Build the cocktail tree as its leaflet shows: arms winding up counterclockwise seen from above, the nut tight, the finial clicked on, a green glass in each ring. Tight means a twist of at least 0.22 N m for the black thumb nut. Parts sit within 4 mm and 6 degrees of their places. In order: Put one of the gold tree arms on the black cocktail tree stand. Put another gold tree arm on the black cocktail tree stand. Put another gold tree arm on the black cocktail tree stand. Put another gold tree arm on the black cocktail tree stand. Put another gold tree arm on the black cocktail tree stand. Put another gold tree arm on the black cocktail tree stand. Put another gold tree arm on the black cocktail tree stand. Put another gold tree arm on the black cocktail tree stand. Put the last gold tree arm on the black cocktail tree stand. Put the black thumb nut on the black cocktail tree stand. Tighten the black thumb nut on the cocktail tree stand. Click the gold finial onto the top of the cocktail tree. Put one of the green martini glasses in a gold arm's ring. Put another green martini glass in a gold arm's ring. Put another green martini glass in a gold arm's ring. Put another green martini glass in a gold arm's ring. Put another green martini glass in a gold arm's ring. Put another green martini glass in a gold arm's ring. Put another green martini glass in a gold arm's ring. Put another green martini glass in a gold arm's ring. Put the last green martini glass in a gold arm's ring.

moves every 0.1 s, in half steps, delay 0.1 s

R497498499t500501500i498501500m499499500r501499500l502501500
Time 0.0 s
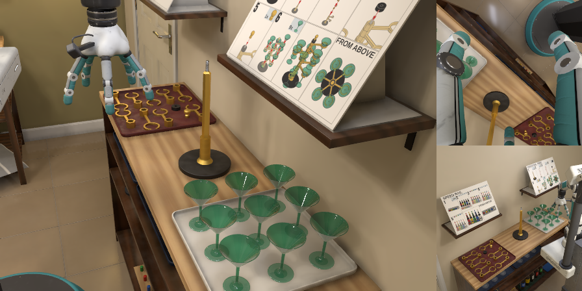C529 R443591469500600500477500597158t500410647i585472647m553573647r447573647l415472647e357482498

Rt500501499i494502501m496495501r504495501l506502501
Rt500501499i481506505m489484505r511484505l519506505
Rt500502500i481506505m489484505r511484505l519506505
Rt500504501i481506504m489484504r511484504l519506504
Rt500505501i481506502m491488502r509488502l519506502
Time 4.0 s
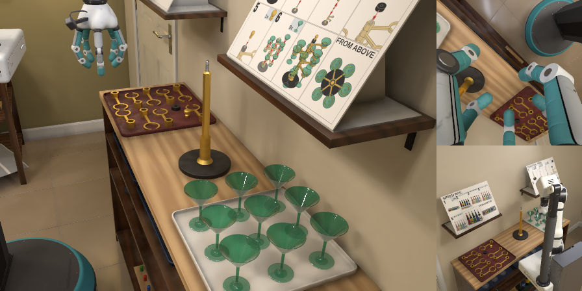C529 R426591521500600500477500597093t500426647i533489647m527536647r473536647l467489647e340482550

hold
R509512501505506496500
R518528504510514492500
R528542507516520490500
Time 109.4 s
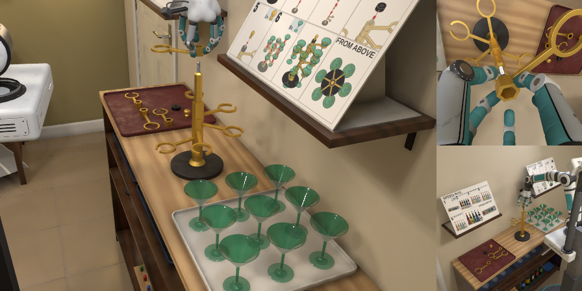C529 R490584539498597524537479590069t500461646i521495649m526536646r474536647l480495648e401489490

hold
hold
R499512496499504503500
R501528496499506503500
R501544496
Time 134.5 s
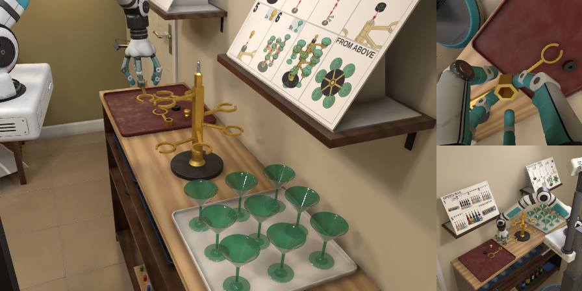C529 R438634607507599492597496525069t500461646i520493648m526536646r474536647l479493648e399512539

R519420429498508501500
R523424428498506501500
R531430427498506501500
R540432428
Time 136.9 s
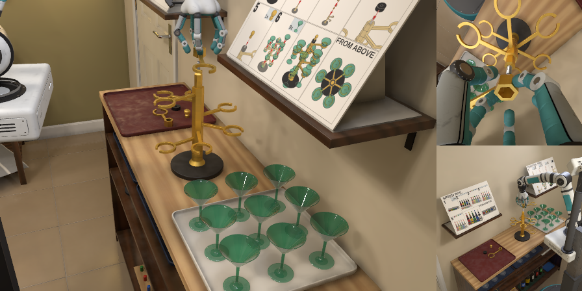C529 R491585539505599490599497517069t500461646i520493648m526536646r474536647l479493648e404491497

R496540499
R497548497
R497546497
R497534497
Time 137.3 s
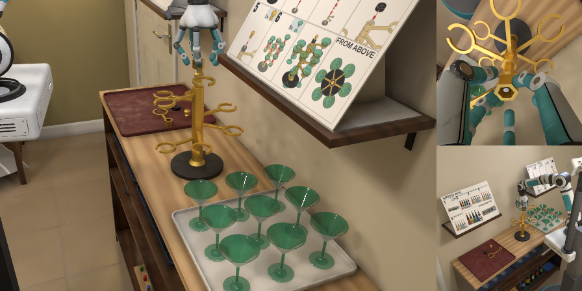C529 R491595539506599490598496517069t500461646i520493648m526536646r474536647l479493648e405492498

R497528497
R499528496
R499532496
R499534498
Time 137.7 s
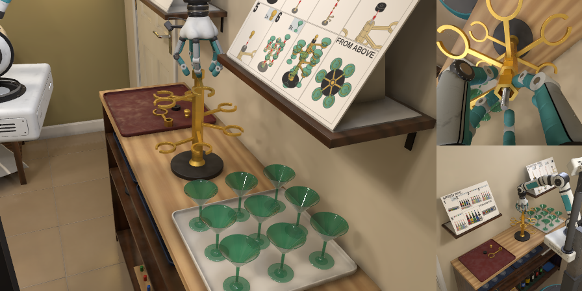C529 R491602539506599490598496517069t500461646i520493648m526536646r474536647l479493648e407493500

R497526497
R497518497
R499508496
hold
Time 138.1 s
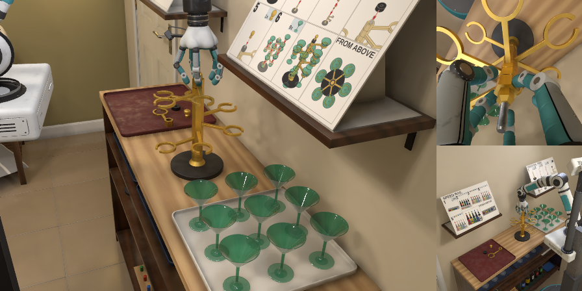C529 R491608539506599490598496517069t500461646i520493648m526536646r474536647l479493648e410495501

hold
Ri508497500l493498500
Rl492497499
Ri508497499
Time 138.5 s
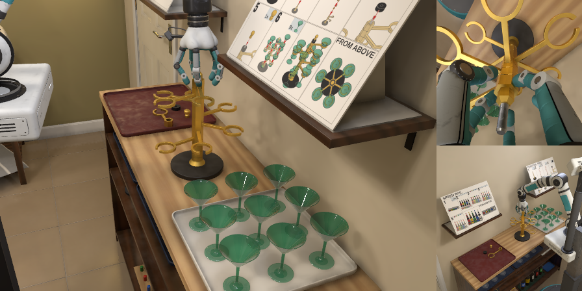C529 R491608539506599490598496517069t500461646i522492647m526536646r474536647l477492648e410495501

R497498499i508498500l493498500
Ri503499500l497500500
Ri501500500l499500500
R499498496
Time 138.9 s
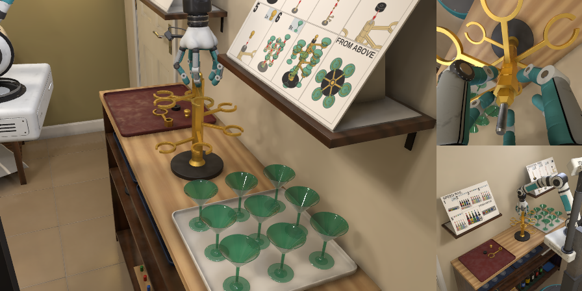C529 R491608539506599490598496517069t500461646i530490647m526536646r474536647l470490647e410495501

hold
hold
Rl501500499
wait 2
R499482496
R497464497
R492448496
R488438496
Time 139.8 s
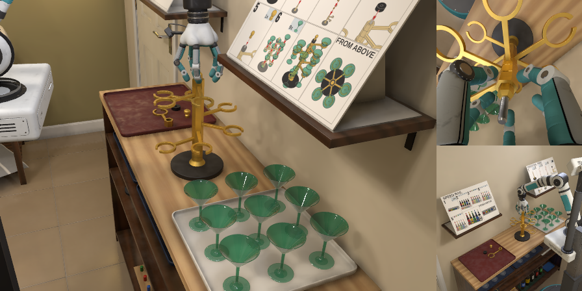C529 R491604539506599490598496517069t500461646i530490647m526536646r474536647l471490646e408494500

R483430495
R479436501
R473468531504496499500
R465506562506492498500
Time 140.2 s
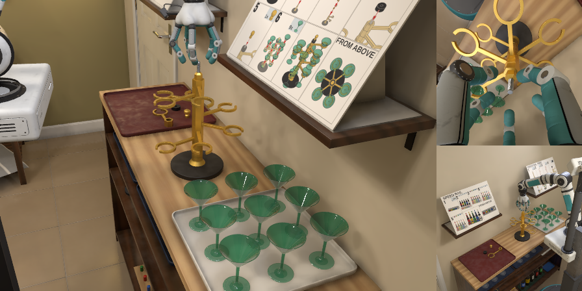C529 R488590540506599490598495517069t500461646i530490647m526536646r474536647l471490646e402490497

R460534576508490497500
R460548578508490497500
R461558574508492499500
R461562569510494498500
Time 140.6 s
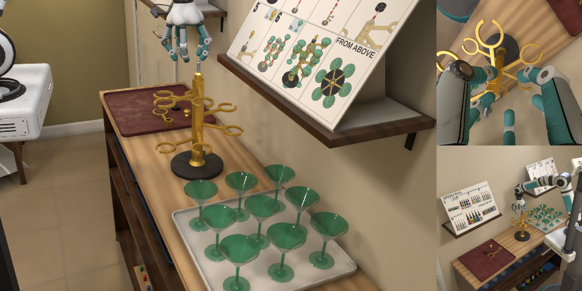C529 R480596556509599495597492524069t500461646i530490647m526536646r474536647l471490646e401491502

R461568563510496498500
R462572559509496501500
R464576558509496501500
R465578555511496500500
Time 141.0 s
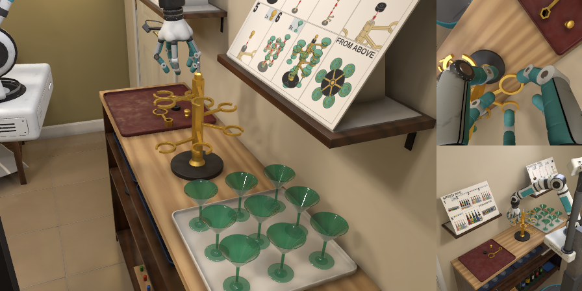C529 R472611571509600502596491527069t500461646i530490647m526536646r474536647l471490646e404495510

R466578553511494500500
R468580552509494501500
R470582551508494499500
R472584551508492499500
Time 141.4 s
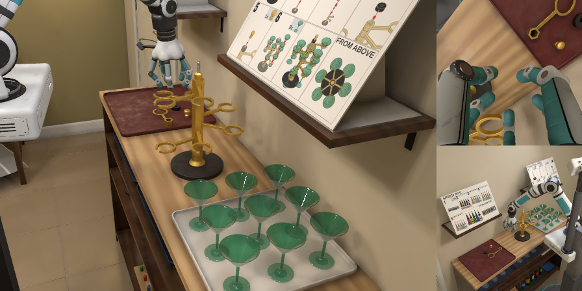C529 R465629584508599508595490530069t500461646i530490647m526536646r474536647l471490646e408502520

R470582551508492499500
R472582551506494500500
R474580550506494498500
R475578549506494498500
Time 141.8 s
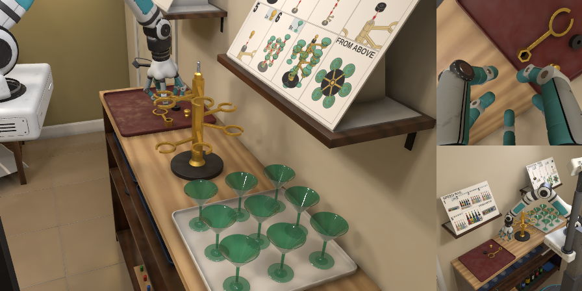C529 R459648596508599513593488534069t500461646i530490647m526536646r474536647l471490646e411512532

R485568546504496499500
R498556541503496501500
R512536528
R522516513
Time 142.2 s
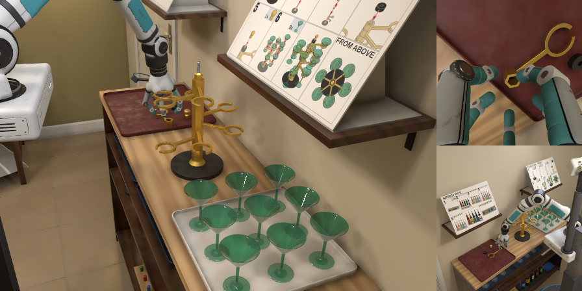C529 R456664607508599515592487537069t500461646i530490647m526536646r474536647l471490646e414525542

R517502505
hold
R499498498501500497500
hold
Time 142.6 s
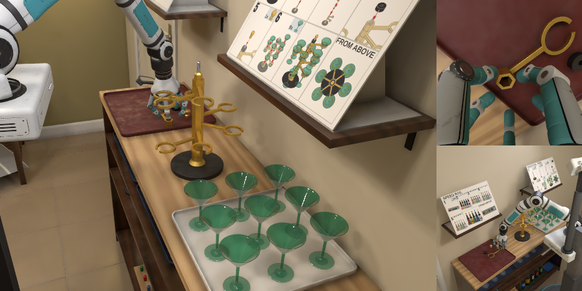C529 R459667609508598515592487538069t500461646i530490647m526536646r474536647l471490646e416529543

hold
R500510500
R501524504
R500528506501500502500
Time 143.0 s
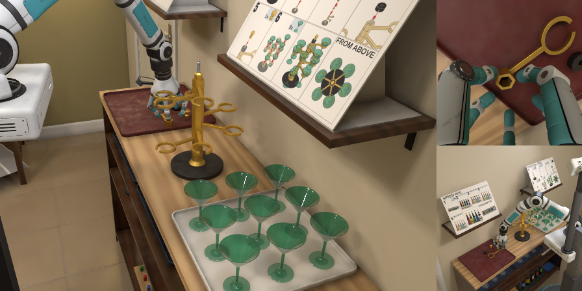C529 R459668610509598516592486538069t500461646i530490647m526536646r474536647l471490646e416529544

R500524506
R499520504
R498516501
hold
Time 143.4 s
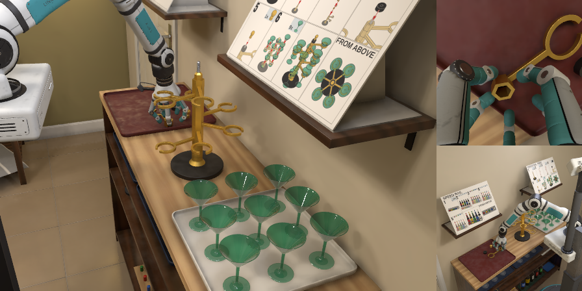C529 R460674611508598516592487538069t500461646i530490647m526536646r474536647l471490646e417535546

R499500498
hold
hold
Ri491503500l508503501
Ri492503501
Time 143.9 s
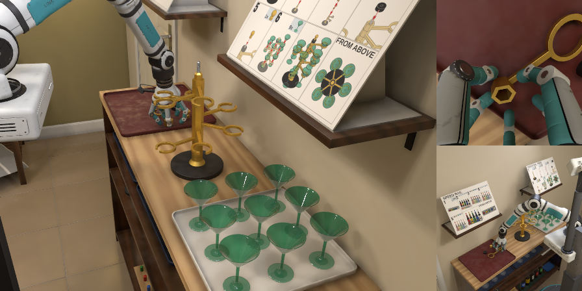C529 R460675612508598516592487538069t500461646i530490647m526536646r474536647l471490646e417536546

Ri491503500l508503501
Ri493503499l507502499
Ri492503498l507502498
Ri489504496l511503496
Ri486504494l514503495
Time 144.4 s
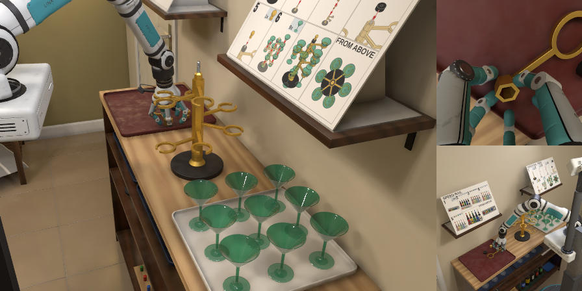C529 R460675612508598516592487538069t500461646i521493648m526536646r474536647l478494648e417536546

Ri484504492l515502494
Ri483502491l517501493
Ri482500491l518500491
Ri481498491l519499491
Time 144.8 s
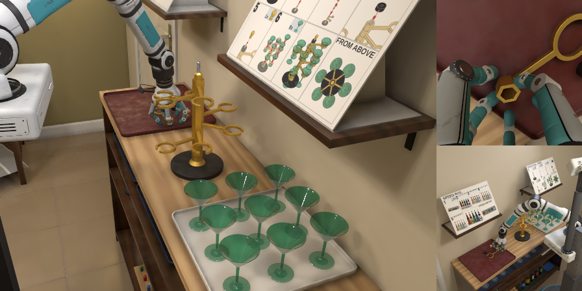C529 R460675612508598516592487538069t500461646i521496648m526536646r474536647l479495648e417536546

hold
R499494498
R499486498
R499474496
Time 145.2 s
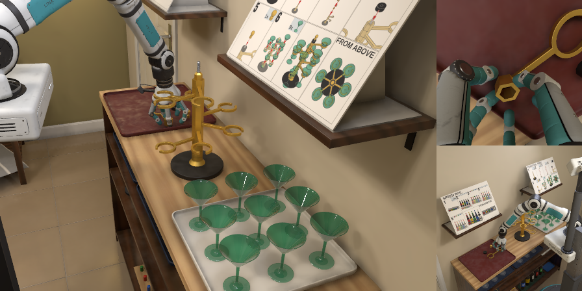C529 R460675612508598516592487538069t500461646i521493648m526536646r474536647l480493648e417536546

R499466496
R499464498
R499466498
R497472497
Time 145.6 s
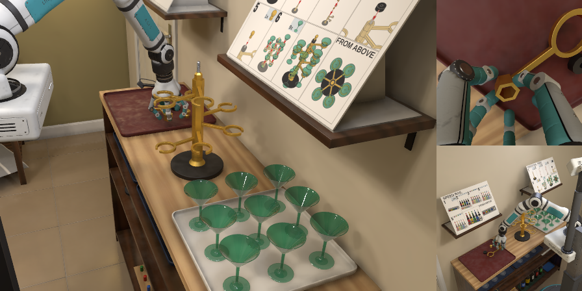C529 R460669612508598516592486538069t500461646i521493648m526536646r474536647l480493648e416531544

R497482499
hold
hold
hold
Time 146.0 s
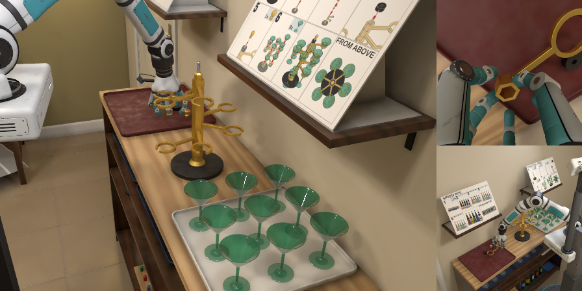C529 R460665612508598516592487538069t500461646i521493648m526536646r474536647l480493648e415529543

R499486485502508499500
R498474471502518499500
R498460458500528500500
R499454451500534500500
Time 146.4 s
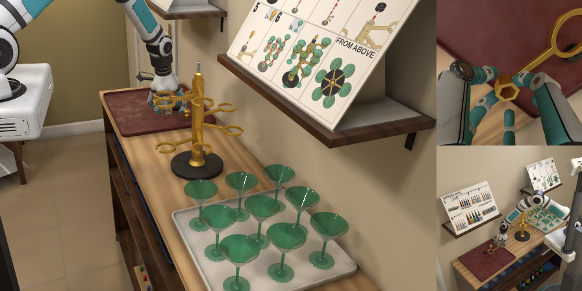C529 R460662608509598516595486529069t500461646i521493648m526536646r474536647l480493648e415526542

R501452449500534500500
R501450449500536500500
R501448451500536500500
R502448452500536500500
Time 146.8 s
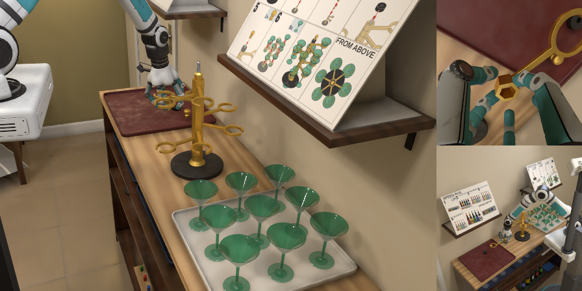C529 R460652597514598513599486502069t500461646i521493648m526536646r474536647l480493648e412515534

R504448452500536500500
R504448452500536500500
R505446456500536500500
R508442457500536500500
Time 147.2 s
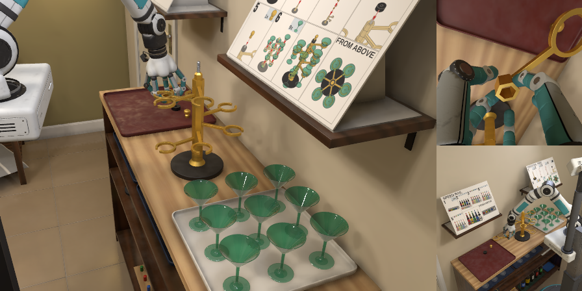C529 R461640587517598509596486475069t500461646i521493648m526536646r474536647l480493648e408506526

R510440458498536501500
R513440461498534501500
R515442465498534501500
R515442465498536501500
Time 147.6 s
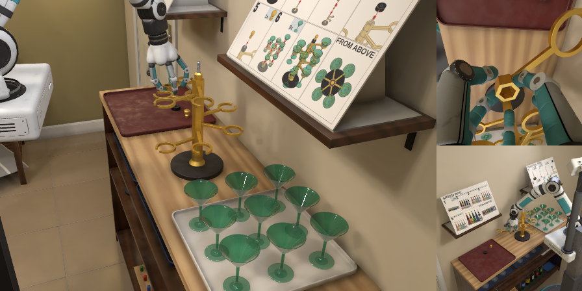C529 R464628578518598504586486450069t500461646i521493648m526536646r474536647l480493648e404499518

R515444465500536500500
R515446465500536500500
R516448467498536501500
R516448469500536500500
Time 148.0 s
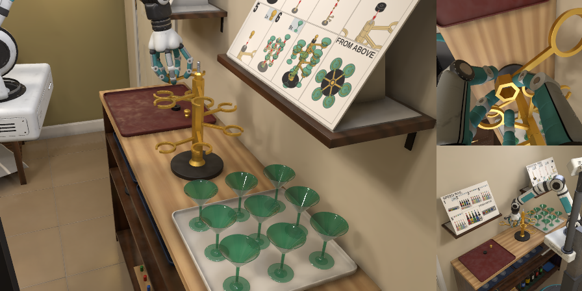C529 R468616571518598499569486429069t500461646i521492648m526536646r474536647l480493648e401494511

R515450471500536500500
R515452471500536500500
R517454470500536500500
R518454468500536500500
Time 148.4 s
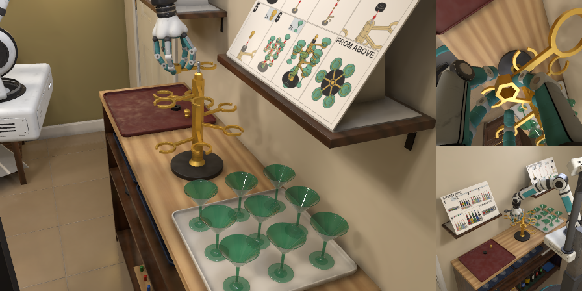C529 R471606565517598494546487412069t500461646i521492648m526536646r474536647l480493648e399492507

R519458465500536500500
R519458465500534500500
R521460465500534500500
R522462462500536500500
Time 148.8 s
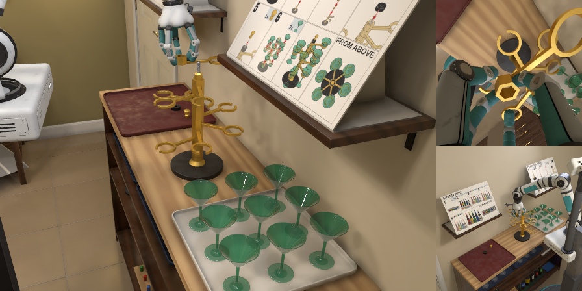C529 R476596557514598490521487403069t500461646i521492648m526536646r474536647l480493648e398491503

R524464460500536500500
R525466457500536500500
R526466454500536500500
R527468452500536500500
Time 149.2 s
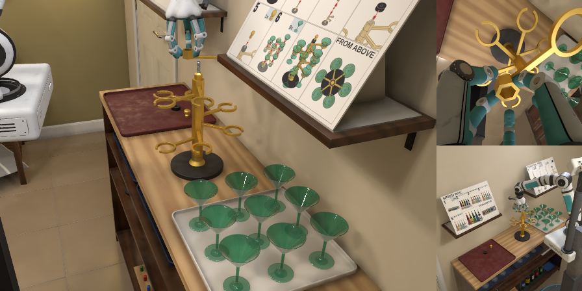C529 R481590550511599487497487401069t500461646i521492648m526536646r474536647l480493648e399490500

R527470452500536500500
R526474454498534501500
R519488465498524501500
R511502479498514501500
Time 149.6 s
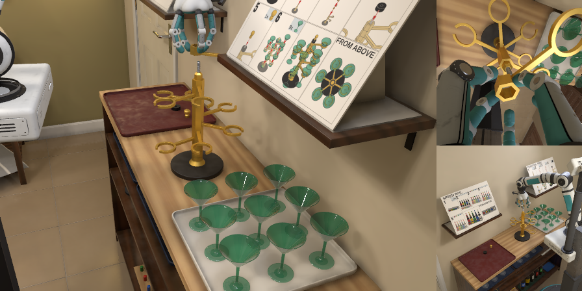C529 R487584539506599484468487406069t500461646i521492648m526536646r474536647l480493648e401490498

R503502490499506498500
R499500496499502498500
R497498497
hold
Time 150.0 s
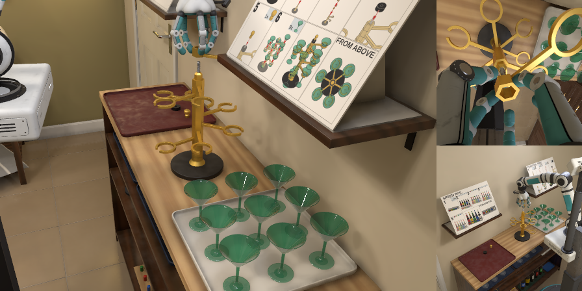C529 R488584537506598483464486408069t500461646i521492648m526536646r474536647l480493648e402490497

R499500496
R499514496499502498500
R499530496499506498500
R497544499
R497552499
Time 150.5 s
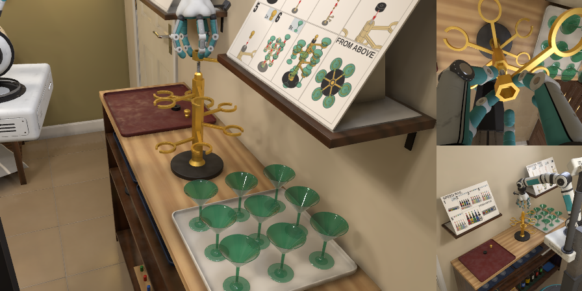C529 R489588537506598483462486409069t500461646i521492648m526536646r474536647l480493648e403491498

R497546497
R499534496
R499526496
R499524496
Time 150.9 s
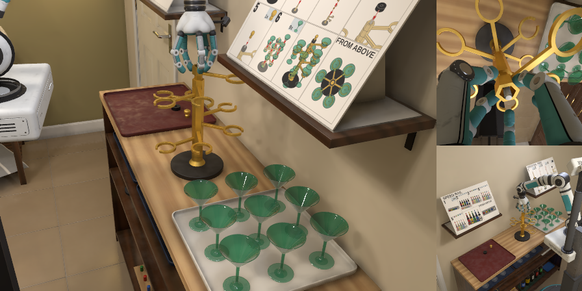C529 R489598537506598483461486409069t500461646i521492648m526536646r474536647l480493648e406493500

R499514496
hold
hold
Ri507498500l493498500
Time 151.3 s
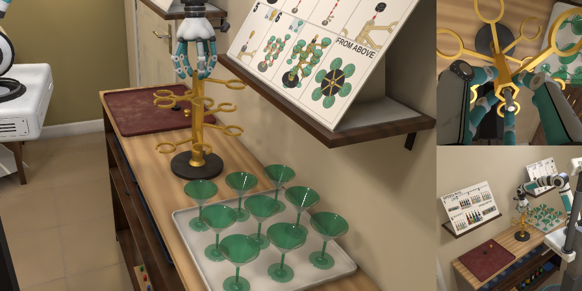C529 R489602537506598483461486409069t500461646i521492648m526536646r474536647l480493648e407493501

Ri508498499l492498499
Ri508498499
Ri507498500l493498500
Ri503500500l497499500
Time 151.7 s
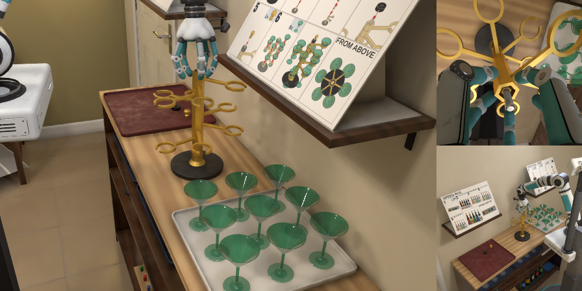C529 R489602537506598483461486409069t500461646i528490647m526536646r474536647l473491647e407493501

Ri501501500
Ri499501499
hold
Rl500500499
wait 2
R499482496t500503500i502499500m498498500r502497500l498500500
R499464498t500505500m496495500r504494500
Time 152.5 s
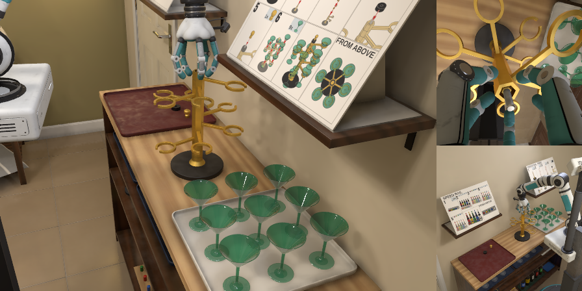C529 R489601537506598483461486409069t500461646i529490647m526536646r474536647l471490646e407493501

R499446504m494492500r506492500
R504440516501498502500t500501500i500500499m499499500r501499500l501500500
R503450537501490502500t500507498i490504496m495493497r506492497l510503496
R500468559499482503500t500501500i501500500m499499500r501498500l499500500
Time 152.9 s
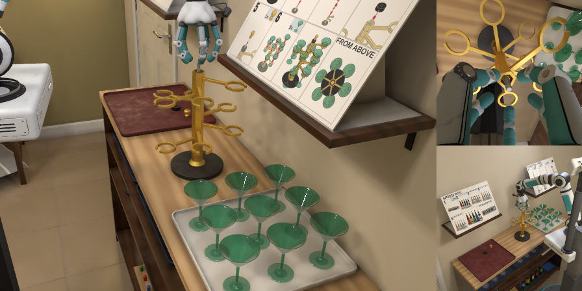C529 R489590540506598483463486408057t500466646i530490646m522531646r478531647l470490647e405492500

R496490578499474504500m498497500r502496500
R496508589502470506500t500498501m499499502l495498502
R495512591502468506500t500502500i499500500m499499500r502498500l502500500
R493508592502466506500t500509497i489504496m494492496r507491496l512504495
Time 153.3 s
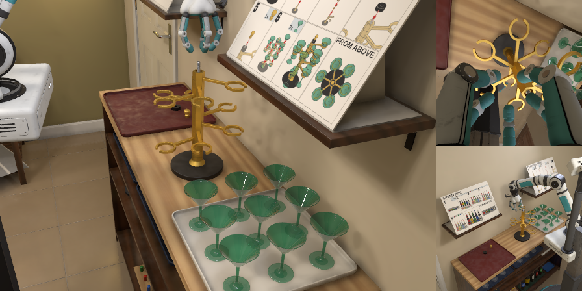C529 R489589559506599484483485403051t500467646i530490646m520528646r480527646l470490647e408496507

R492504588501468504500t500499500i501500500m499499500r501500500l499500500
R493504579503470503500t500497501r499502501
R494504560503478503500
R497502537503486501500i503499501m501501501
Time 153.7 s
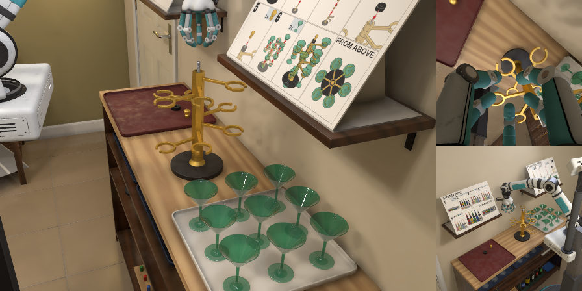C529 R488591578506599486507486401047t500468646i529491646m518526646r482525646l471491646e412503517

R497498516503492501500
hold
R499498496500500500500
hold
